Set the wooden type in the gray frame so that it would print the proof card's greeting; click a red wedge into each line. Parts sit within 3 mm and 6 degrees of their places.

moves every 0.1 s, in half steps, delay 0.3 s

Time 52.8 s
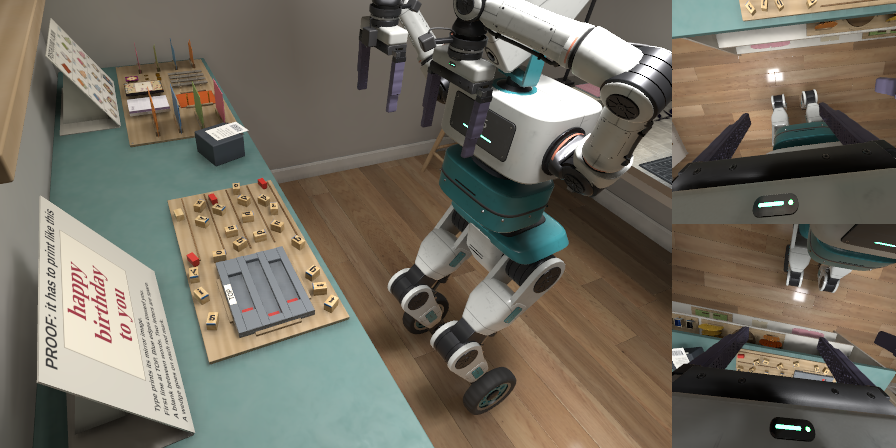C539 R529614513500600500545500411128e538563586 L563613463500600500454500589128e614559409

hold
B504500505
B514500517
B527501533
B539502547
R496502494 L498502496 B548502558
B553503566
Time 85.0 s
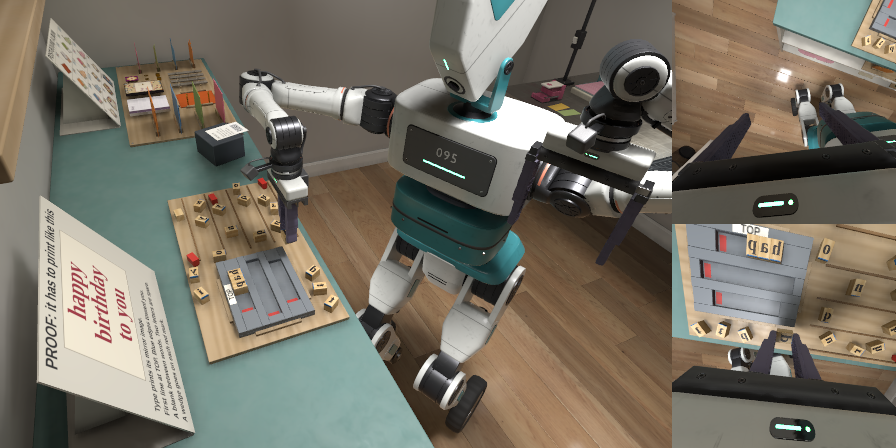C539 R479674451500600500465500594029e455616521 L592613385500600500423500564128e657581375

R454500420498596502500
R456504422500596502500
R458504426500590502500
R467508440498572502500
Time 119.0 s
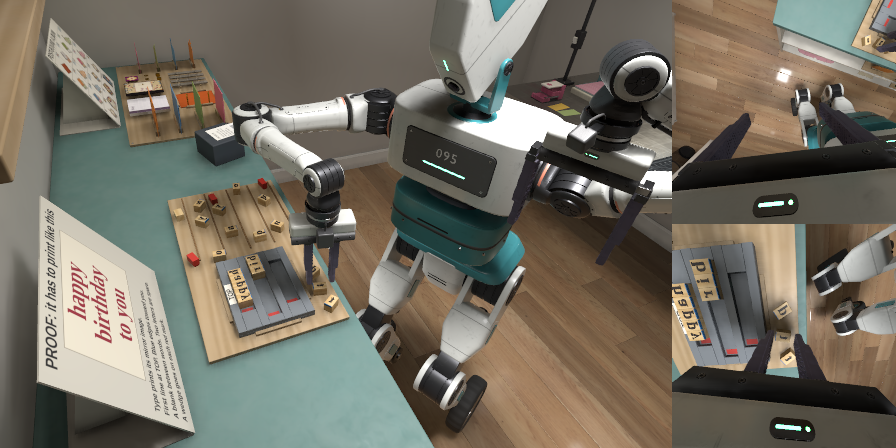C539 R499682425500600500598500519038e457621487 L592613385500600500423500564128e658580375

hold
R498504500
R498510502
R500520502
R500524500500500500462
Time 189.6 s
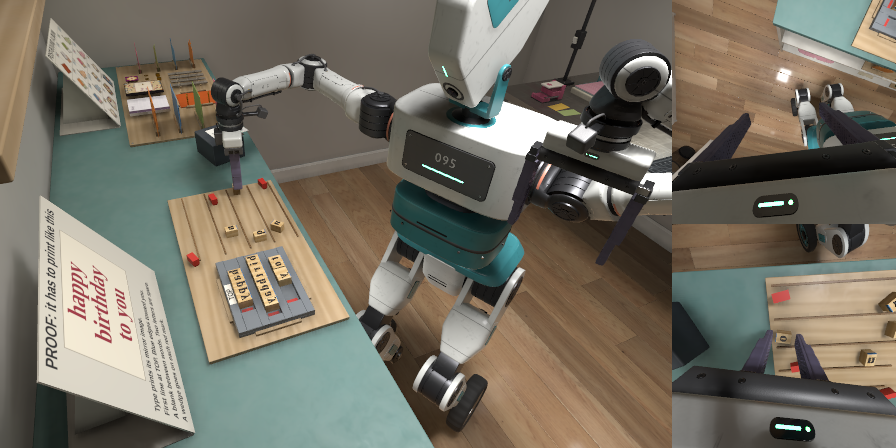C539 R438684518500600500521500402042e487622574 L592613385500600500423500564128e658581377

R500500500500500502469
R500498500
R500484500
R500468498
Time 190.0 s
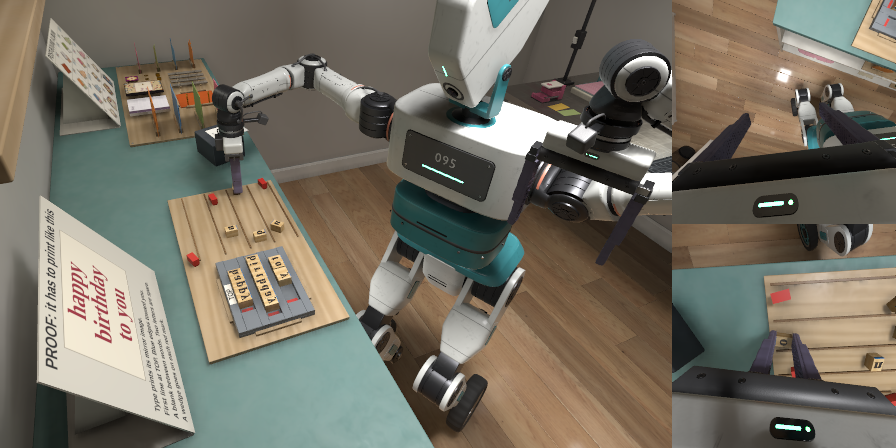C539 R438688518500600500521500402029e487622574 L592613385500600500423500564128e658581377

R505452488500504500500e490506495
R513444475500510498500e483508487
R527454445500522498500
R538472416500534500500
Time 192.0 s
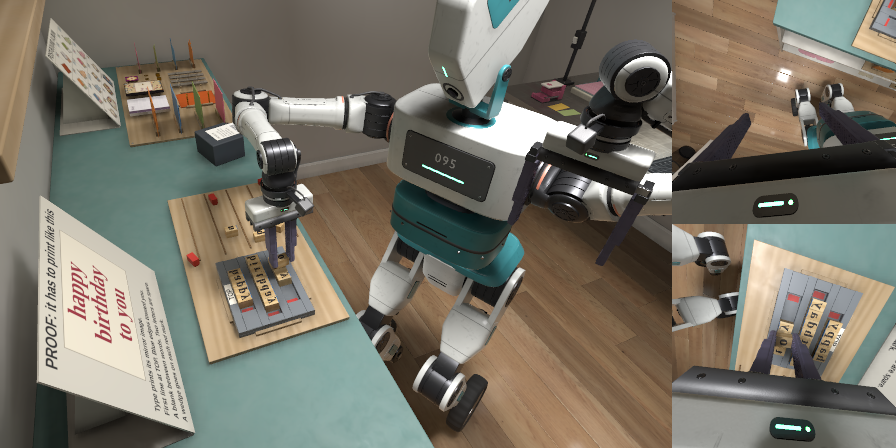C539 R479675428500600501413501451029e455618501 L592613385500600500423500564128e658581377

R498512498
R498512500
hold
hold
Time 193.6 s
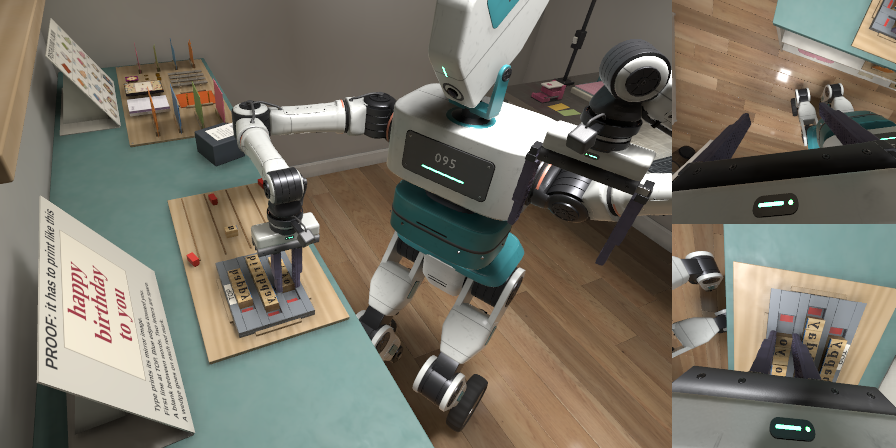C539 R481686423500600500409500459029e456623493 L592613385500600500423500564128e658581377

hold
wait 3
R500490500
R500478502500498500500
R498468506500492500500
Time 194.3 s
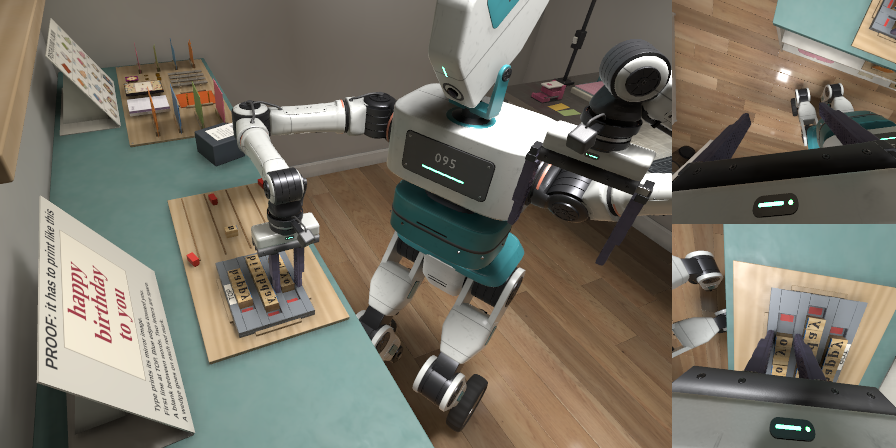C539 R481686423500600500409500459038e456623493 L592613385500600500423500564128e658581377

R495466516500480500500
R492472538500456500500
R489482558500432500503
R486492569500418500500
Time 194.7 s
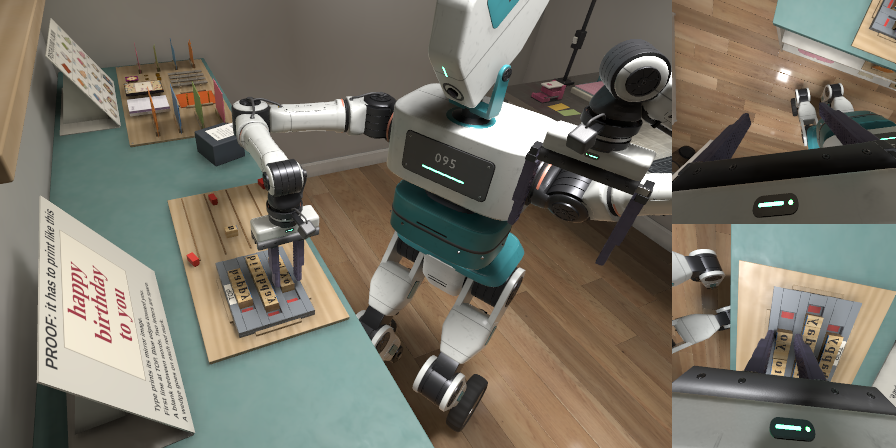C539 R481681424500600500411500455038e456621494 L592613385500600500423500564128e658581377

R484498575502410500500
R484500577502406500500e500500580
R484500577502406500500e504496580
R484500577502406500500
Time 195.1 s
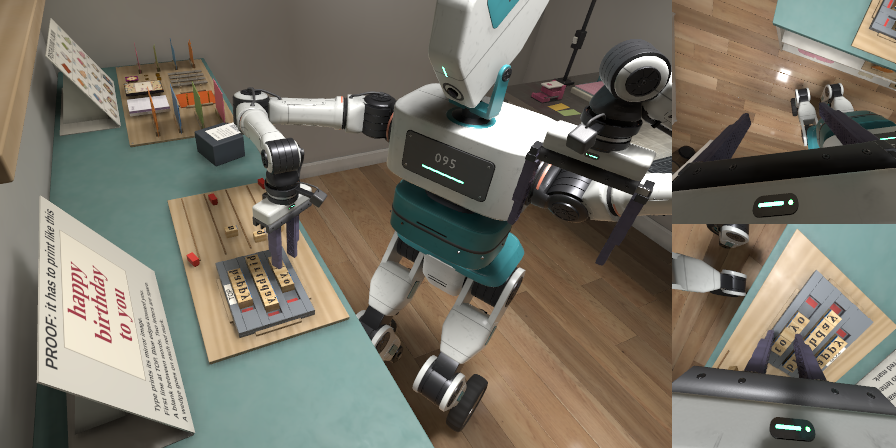C539 R479677437500600499445499416040e454620505 L592613385500600500423500564128e658581377

R484500577502406498500
R484500577502406498500
R484502577502406500500
R484502575502408500500
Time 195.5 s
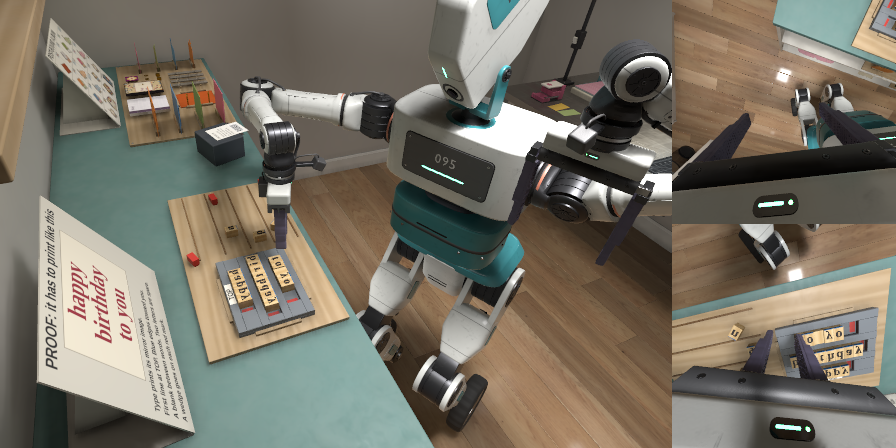C539 R475677454500600499514499401041e455621524 L592613385500600500423500564128e658581377

R486504571502412500500
R489512558500428500500
R492518542500450500500
R495518522502472500500
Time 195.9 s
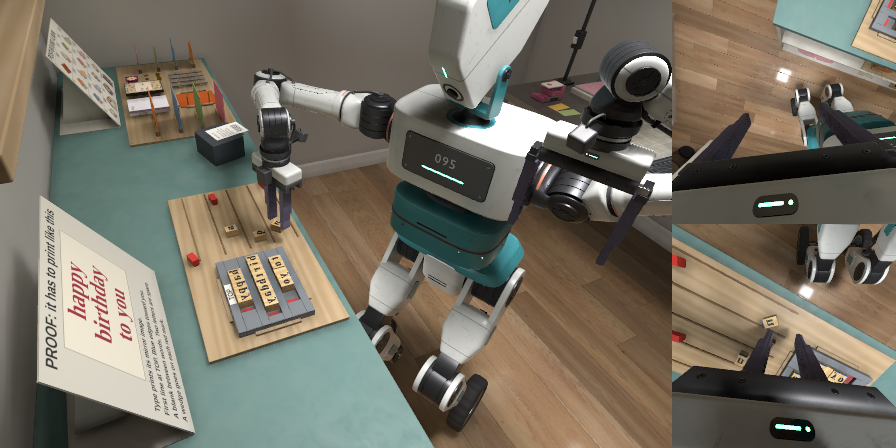C539 R472678471500600500574500433041e461622542 L592613385500600500423500564128e658581377

R498516508
R500516502
R500514500
hold
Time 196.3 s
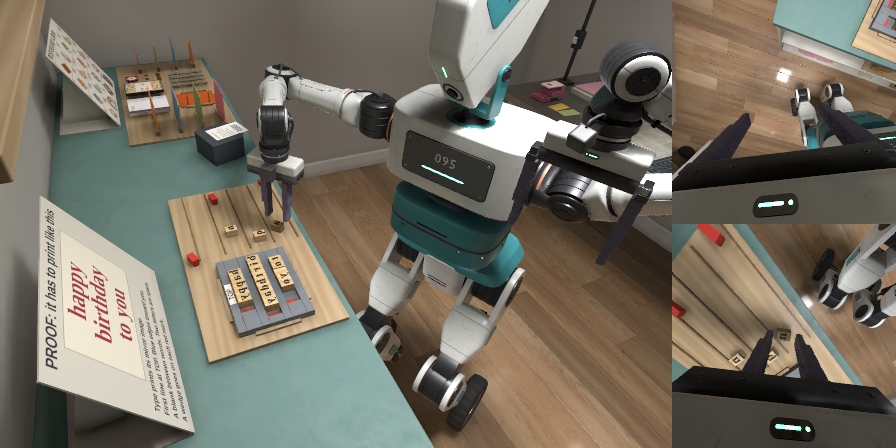C539 R471681478500600500592499460041e467623553 L592613385500600500423500564128e658581377

hold
hold
R500516500
R500532500500498500460
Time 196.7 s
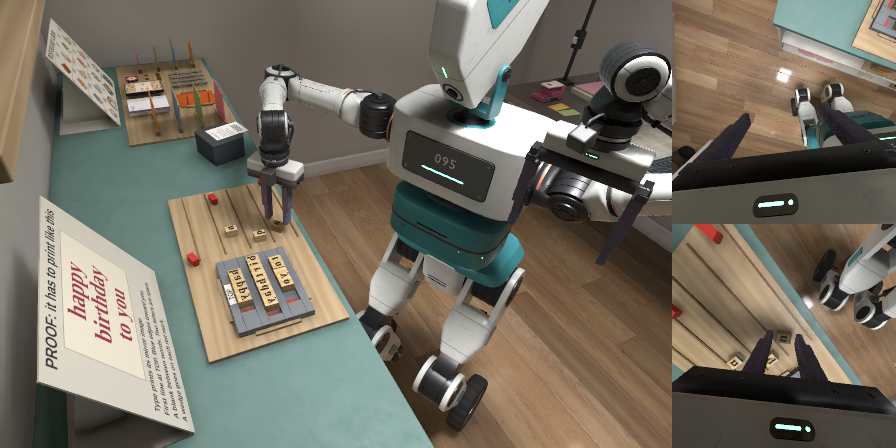C539 R471683478500600500592500460041e467623553 L592613385500600500423500564128e657581377

R500524500
hold
hold
R500498500
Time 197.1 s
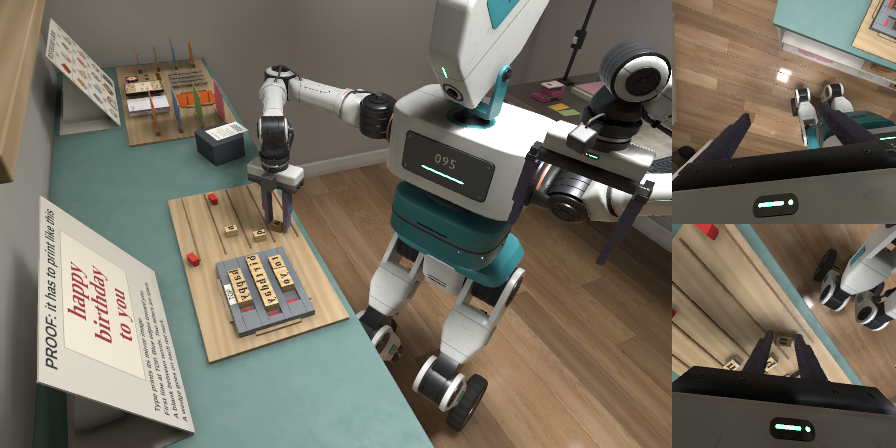C539 R471687478501600500592500461040e467623553 L592613385500600500423500564128e657581377

R500484500
R500468498500502500500
R500452492500510500500
R505446482500520500500
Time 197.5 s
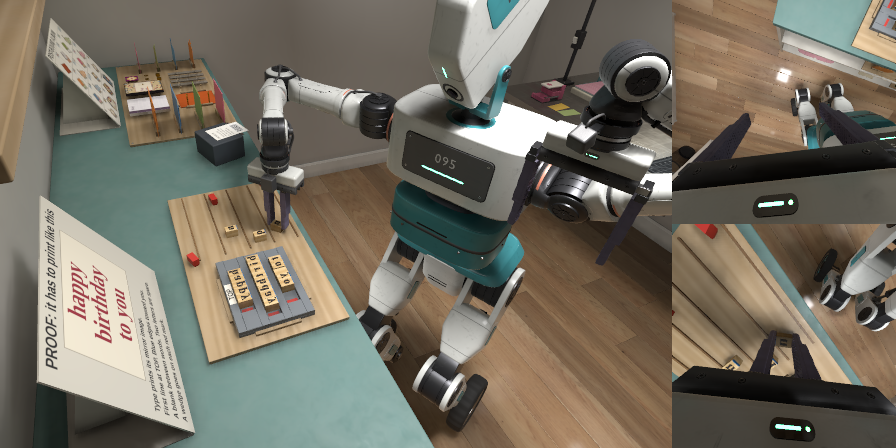C539 R471687478500600500592500461029e467623553 L592613385500600500423500564128e657581377

R510456460500544500500e475490451
R513472439500568500500e466490428
R516486423500582500500e462492412
R518496417500590500500e467496406
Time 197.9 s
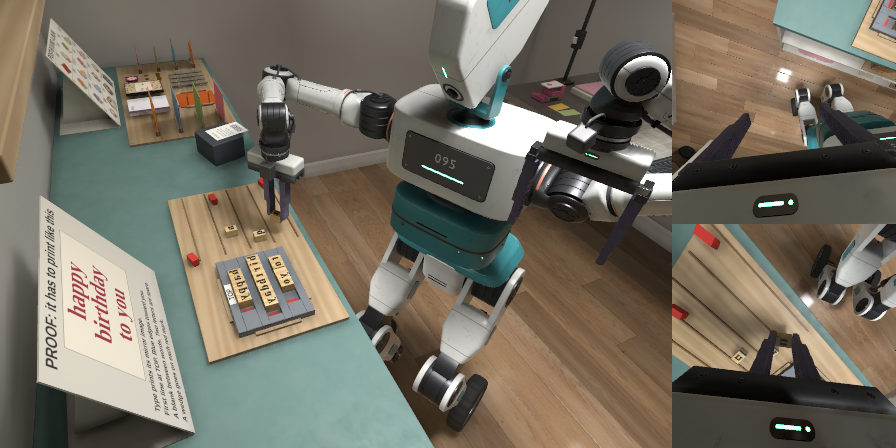C539 R471677475500600500587500450029e465623550 L592613385500600500423500564128e657581377

R520500415500594500500e475490405
R520502415498594500500
R518500415498594500500
R520500417498594500500
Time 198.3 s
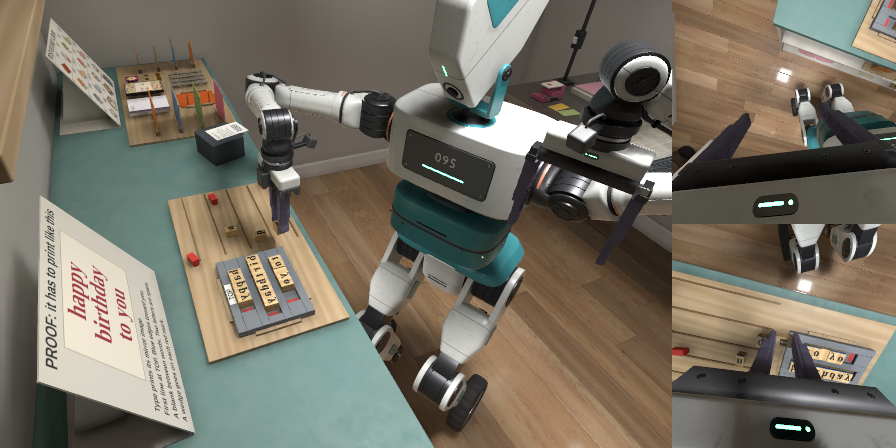C539 R475674458500600501540501408029e457621532 L592613385500600500423500564128e658581377

R520500417498594500500
R518500415498594502500
R518500415498594502500
R518502421498588500500
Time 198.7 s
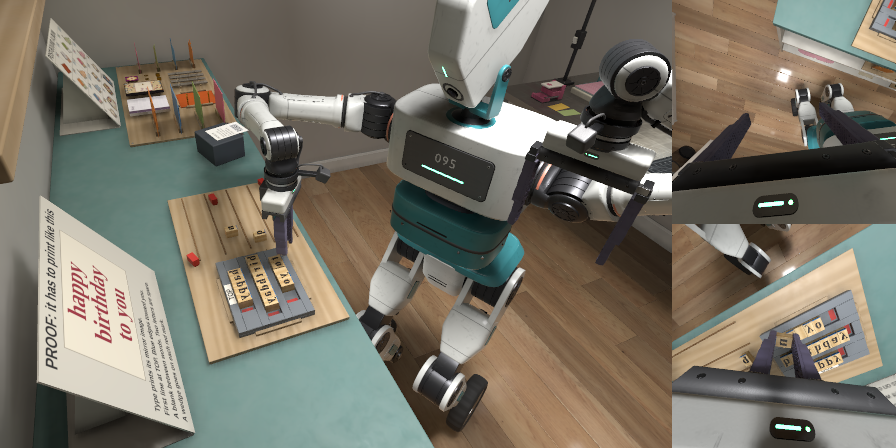C539 R479674440500600501471501404029e454619511 L592613385500600500423500564128e658581377

R515508437498570500500
R510514456498550502500e510496464
R505514476498528502500
R500510492498510500500
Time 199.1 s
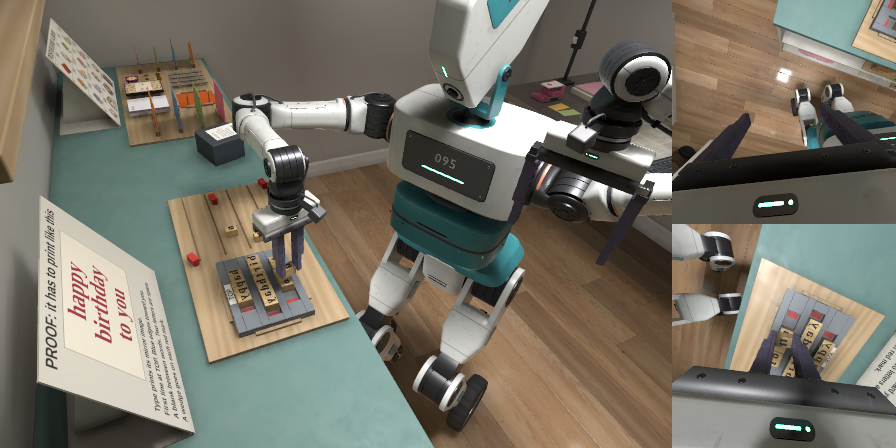C539 R483675422501600501417501444029e456618493 L592613385500600500423500564128e658581377

R500510500
R500512500
R500508500500500500500
hold
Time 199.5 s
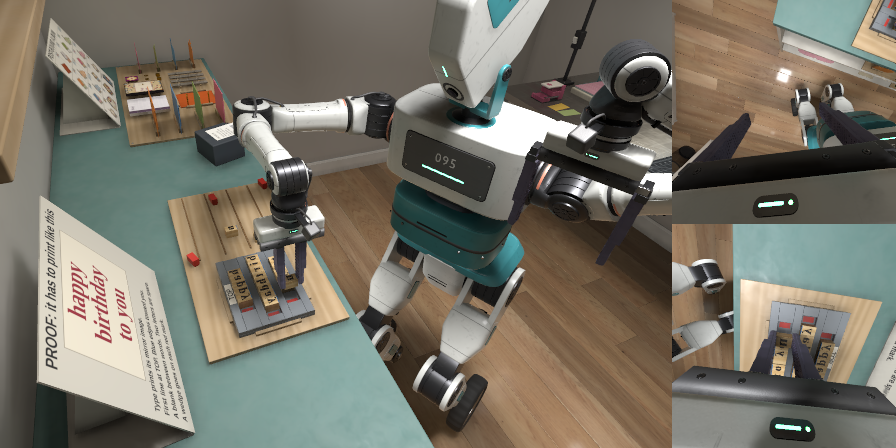C539 R484677418500600500409500459029e457618487 L592613385500600500423500564128e658581377

hold
R500512500
R500524500
R500526502
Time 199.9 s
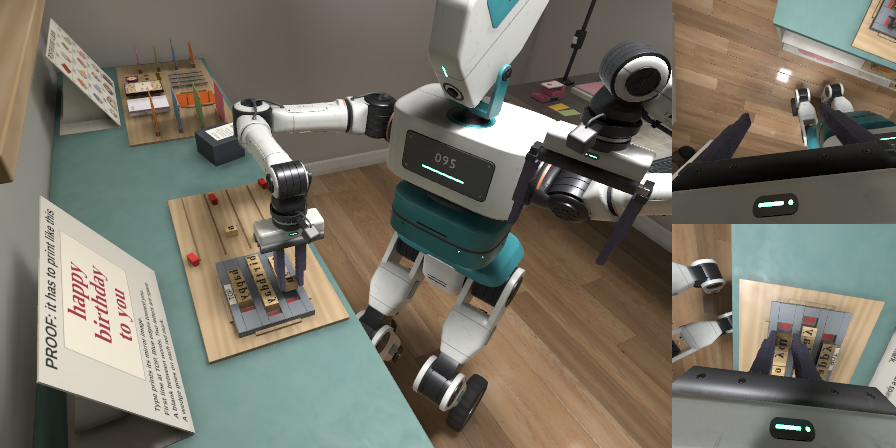C539 R484679418500600500409500459029e457619488 L592613385500600500423500564128e658581377

R500520500
R500518500
R500514502
R498508504
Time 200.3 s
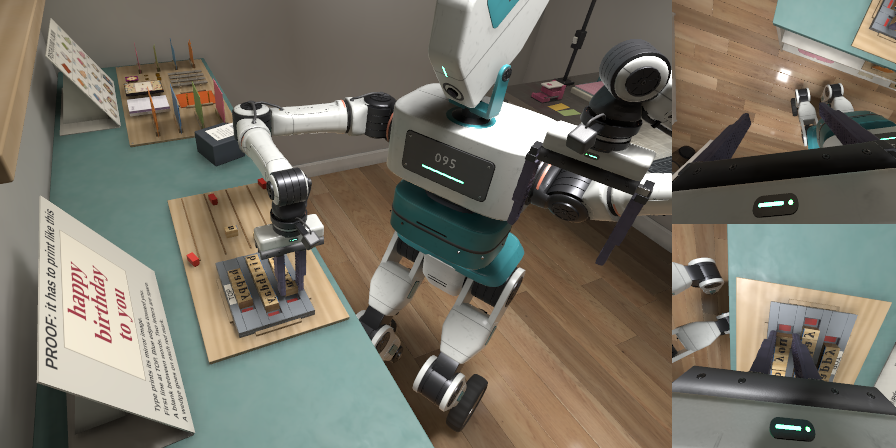C539 R484683418500600500409500459029e457621488 L592613385500600500423500564128e658581377

R498504504500500500510
R498502502500500500509
hold
hold
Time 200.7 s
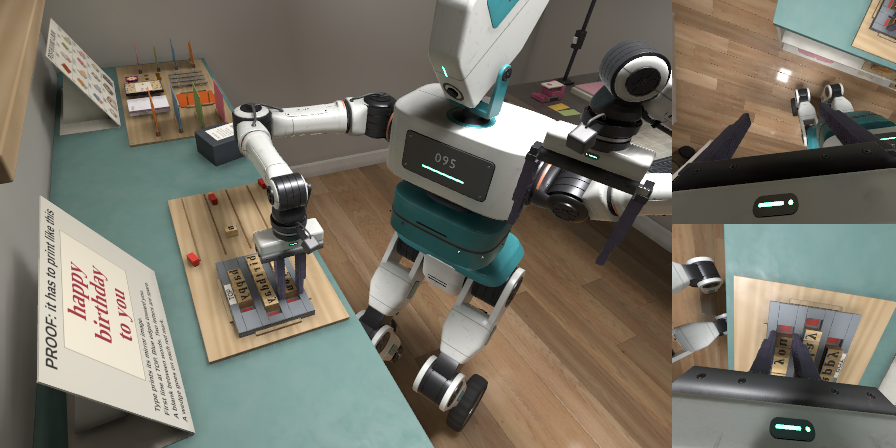C539 R483686418500600500409500459029e457622488 L592613385500600500423500564128e658581377

hold
hold
hold
hold
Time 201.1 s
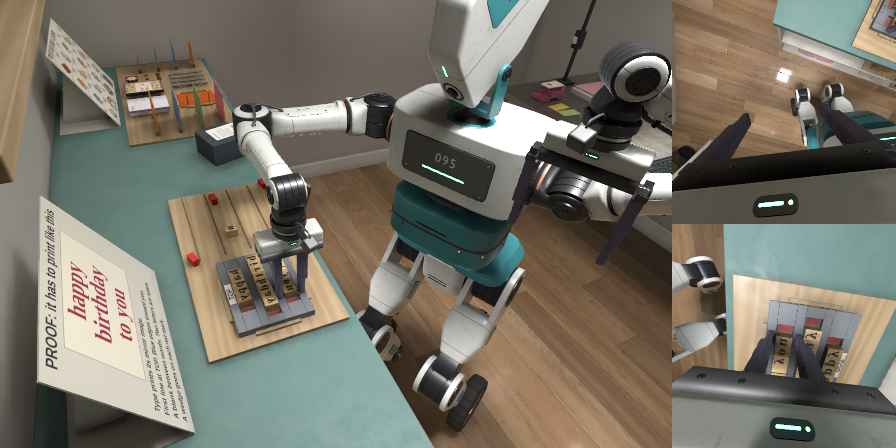C539 R483686418500600500409500459038e457622489 L592613385500600500423500564128e658581377

R500490500
R498478502500502500500
R490468505500508500500
R473464511500516500500
R441470521500534500500
R410480533500552500503
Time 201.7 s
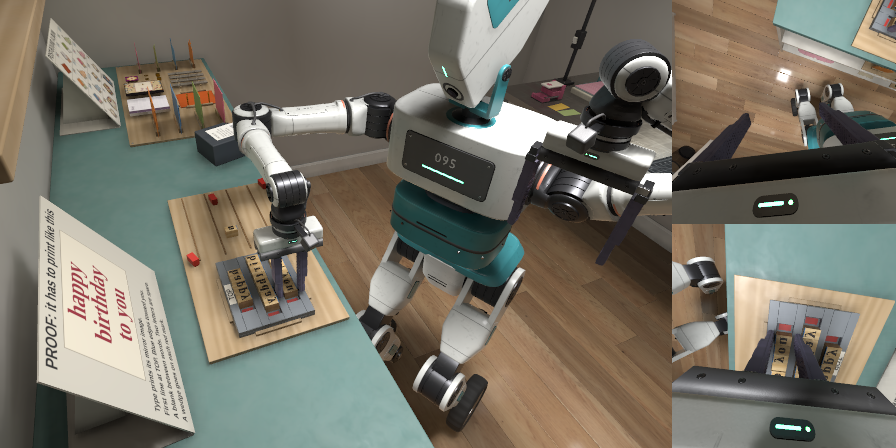C539 R483684418500600500409500460038e457621489 L592613385500600500423500564128e658581377

R390492542500564500500
R381498548500568500500
R377500548500570500500
R377500548500572500504e498494544
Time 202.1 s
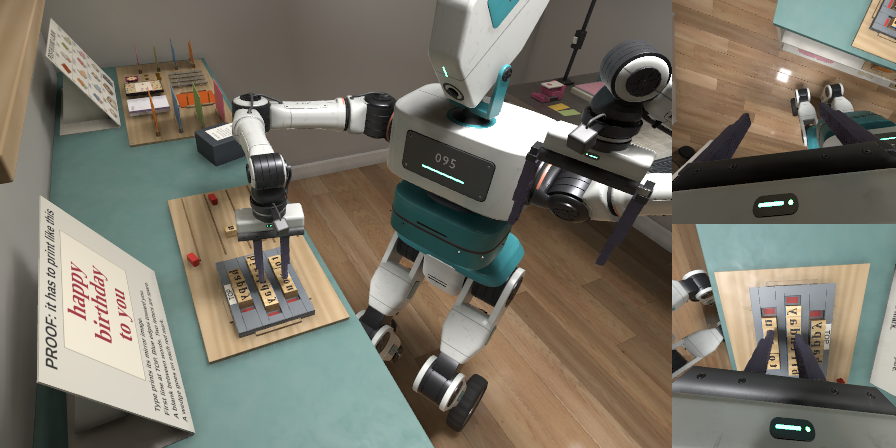C539 R471677423500600500401500484038e455619496 L592613385500600500423500564128e658581377

R379502546502570502500
R386504544502566502500
R408512535500552502500
R435522525500538502500
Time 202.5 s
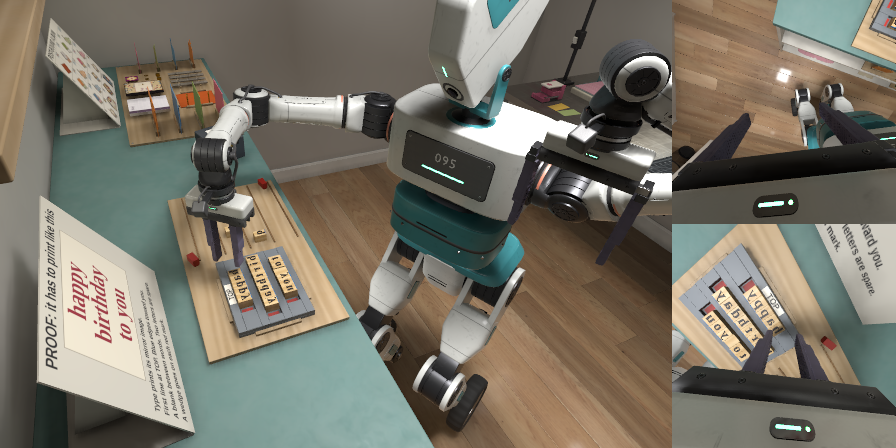C539 R445677434501600500407501537042e454619508 L592613385500600500423500564128e658581377

R465520512500520502500
R488516503500506502500
R496514500
R500514500
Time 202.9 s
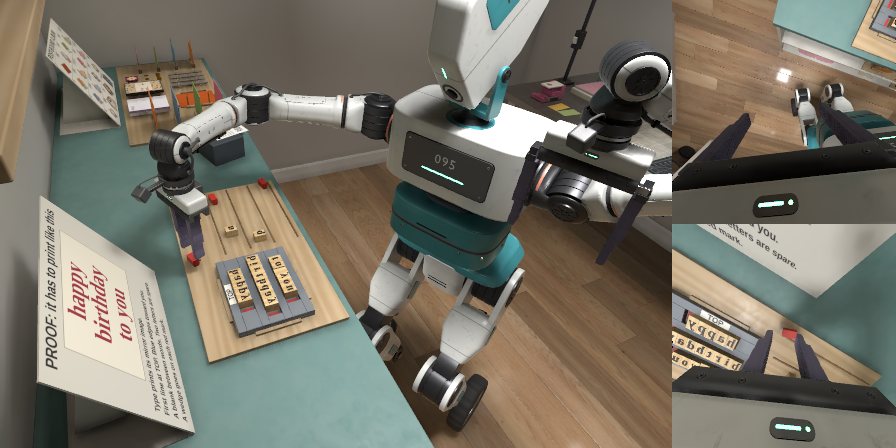C539 R424680442501600500429501571042e454620511 L592613385500600500423500564128e657581377

hold
R500502500
hold
hold
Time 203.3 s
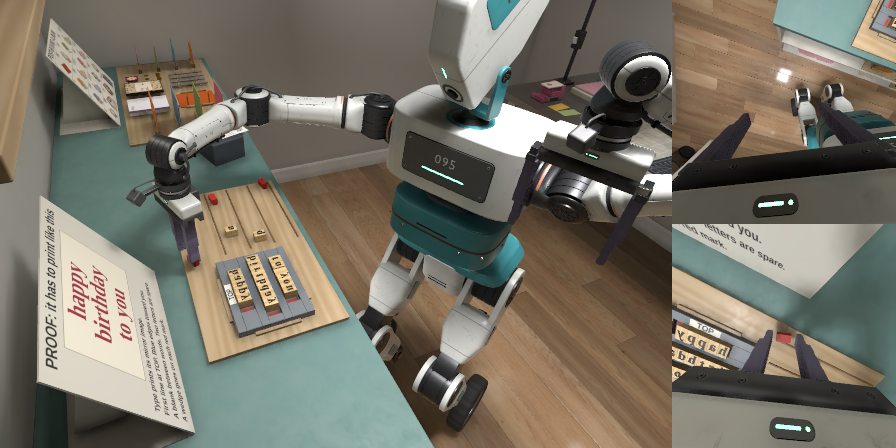C539 R423683443500600500431500573042e454621511 L592613385500600500423500564128e657581377

R500518500
R500532500500500500460
R500524500500500500460
R500508500500500500460
R500500500
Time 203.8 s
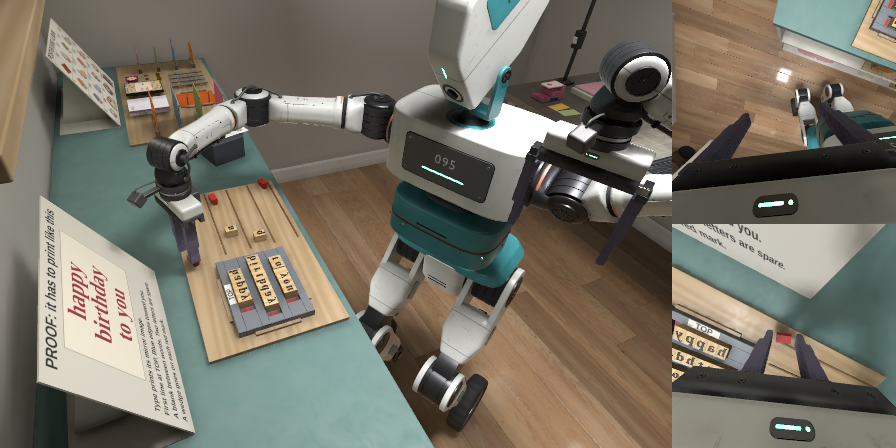C539 R423685443500600500431500573042e454622511 L592613385500600500423500564128e657581377

R500500500500500500470
hold
R500498500
R500484500
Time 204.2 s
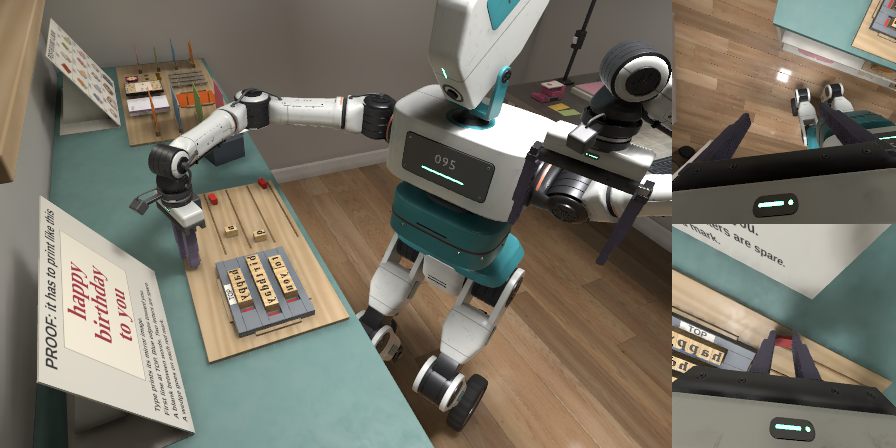C539 R423688443500600500431500573029e454623511 L592613385500600500423500564128e657581377

R502468498
R508452492500494500500
R519446483500484500500
R538456464502466500500
R559472447502448500500
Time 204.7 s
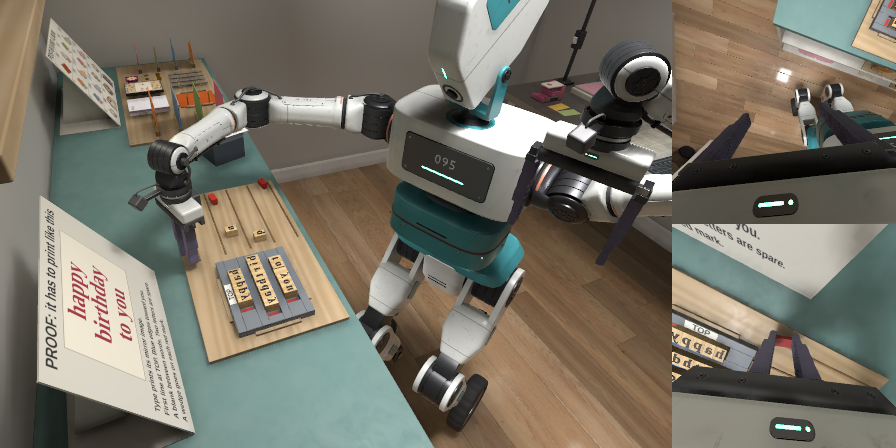C539 R423685443500600500431500573029e454622511 L592613385500600500423500564128e657581377

R572486434500436500500
R578496430500432498500
R582502428500430498500
R582502426500428500500e513490443
